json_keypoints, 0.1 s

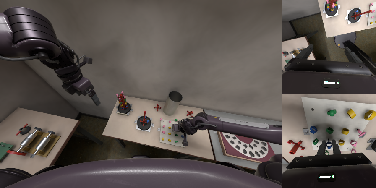R 361 -272 39, 26 -2 -97, 6 100 0, 21. L 394 240 404, 0 0 -100, -50 -87 0, 110. Base. Camera 131 -2 757, 62 -1 -78, -2 -100 0
{"right": {"points": [330.1, -270.5, 155.3, 360.0, -293.2, 39.4, 362.4, -251.8, 39.4]}, "left": {"points": [394.3, 239.6, 524.4, 361.6, 183.8, 404.2, 426.5, 296.4, 404.6]}, "base": [0.0, 0.0, 0.000]}

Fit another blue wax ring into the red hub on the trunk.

{"right": {"points": [328.1, -270.8, 176.7, 359.2, -291.5, 60.8, 359.0, -250.2, 60.8]}, "left": {"points": [393.8, 239.6, 524.5, 361.2, 183.9, 404.3, 426.1, 296.5, 404.7]}, "base": [0.1, 0.0, 0.000]}
